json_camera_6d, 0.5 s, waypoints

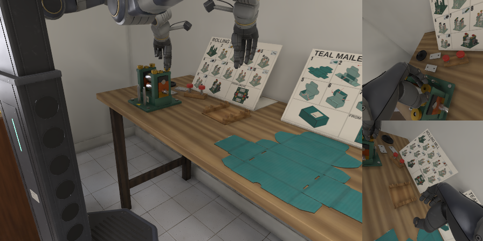R 183 -190 827, 0 91 41, 27 -39 88, 44, tips 15 17 124, 22 76 126, 4 76 126, -13 76 121, -27 78 109. L -61 -235 1092, 0 91 41, -1 41 -91, 19, tips 16 -30 124, 24 -63 126, 6 -64 125, -10 -40 61, -21 -40 55. Base. Camera 411, 0 -91 -41
{"right": {"position": [0.183, -0.190, 0.827], "rotation": [-0.962, -0.113, 0.247, 0.271, -0.394, 0.878], "gripper": 0.044, "thumb": [0.015, 0.017, 0.124], "index": [0.022, 0.076, 0.126], "middle": [0.004, 0.076, 0.126], "ring": [-0.013, 0.076, 0.121], "little": [-0.027, 0.078, 0.109]}, "left": {"position": [-0.061, -0.235, 1.092], "rotation": [1.000, 0.007, -0.011, -0.013, 0.410, -0.912], "gripper": 0.019, "thumb": [0.016, -0.030, 0.124], "index": [0.024, -0.063, 0.126], "middle": [0.006, -0.064, 0.125], "ring": [-0.010, -0.040, 0.061], "little": [-0.021, -0.040, 0.055]}, "base": [0.000, 0.000, 0.000]}

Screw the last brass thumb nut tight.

{"right": {"position": [0.183, -0.190, 0.827], "rotation": [-0.962, -0.113, 0.247, 0.271, -0.394, 0.878], "gripper": 0.044, "thumb": [0.015, 0.017, 0.124], "index": [0.021, 0.077, 0.126], "middle": [0.004, 0.076, 0.126], "ring": [-0.013, 0.076, 0.121], "little": [-0.027, 0.078, 0.109]}, "left": {"position": [-0.061, -0.235, 1.091], "rotation": [0.607, 0.330, -0.723, -0.795, 0.244, -0.555], "gripper": 0.004, "thumb": [0.016, -0.043, 0.120], "index": [0.023, -0.054, 0.123], "middle": [0.006, -0.058, 0.123], "ring": [-0.010, -0.041, 0.057], "little": [-0.021, -0.041, 0.052]}, "base": [0.000, 0.000, 0.000]}
